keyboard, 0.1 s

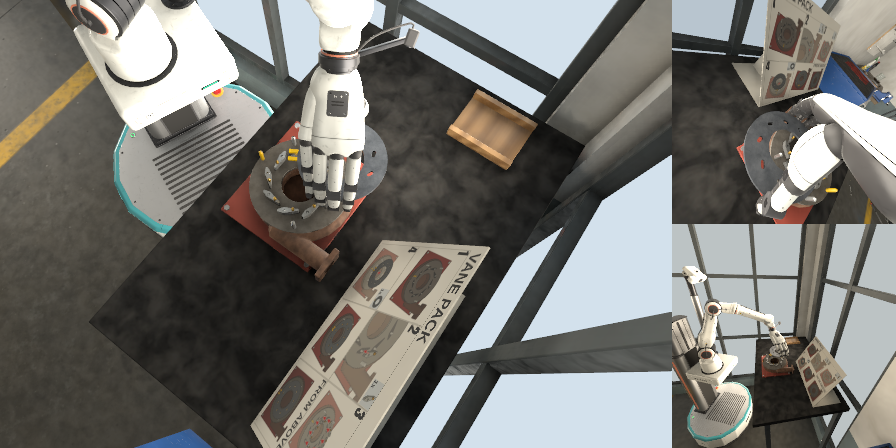R 20 789 397, 1 100 1, -8 1 -100, 136, tips 21 -24 169, 29 162 169, 5 163 169, -18 158 168, -39 152 143. Base. Camera 881, 0 95 32, 100 0 0

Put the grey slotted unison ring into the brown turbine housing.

> a10 s5 e4
